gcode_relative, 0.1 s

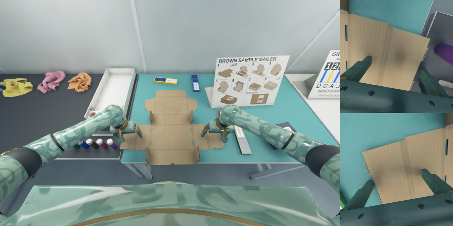R 402 -240 18, 1 9 -100, -2 100 9, 108. L 397 220 18, 0 -9 -100, -3 100 -9, 107. Base. Head 0 55. Camera 98 0 667, 57 0 -82, 0 -100 0

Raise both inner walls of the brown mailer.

T1 G91 G1 X1.2 Y5.0 Z-1.3
T2 G91 G1 X0.2 Y-5.1 Z-0.3
